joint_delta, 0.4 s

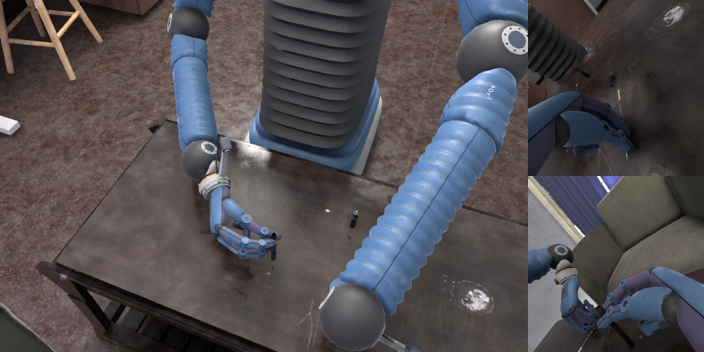R joints 31 12 -36 80 83 -18 25, 793 116 97, 8 99 -14, 100 -8 -3, 6, tips 16 30 144, 24 51 143, 7 52 143, -10 36 58. L joints 72 20 -72 38 80 -100 -158, 879 289 16, 15 -1 -99, 98 11 14, 6, tips 15 -32 144, 23 -53 142, 6 -53 142, -9 -31 70. Torso joints 226. Camera 1203 262 807, -59 -23 -77, -37 93 0

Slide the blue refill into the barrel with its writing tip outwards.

R500500500500500500500494t502518498i498490497m500491496r500500500 L500497499492498503495499t500499500i500502501m500503500r500500500
